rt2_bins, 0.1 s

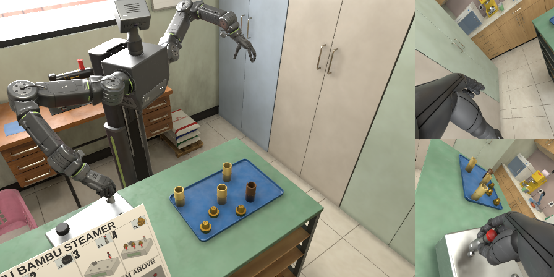R 255 -516 115, 2 0 -100, 94 34 2, 0, tips 14 40 101, 23 58 105, 4 42 101, -9 36 47, -18 35 43. L 412 394 294, 0 0 -100, -100 0 0, 81, tips 13 10 103, 18 -89 104, 3 -90 105, -11 -90 102, -24 -88 86. Base. Camera 915 -991 929, -36 70 -62, 89 45 -2

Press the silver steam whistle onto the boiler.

0 128 128 127 128 128 128 254 128 128 128 128 128 128 128 128 128 128 128 128 128 128 128 128 128 128 128 128 128 0 128 128 128 128 128 128 128 128 128 128 128 128 128 128 128 128 128 128
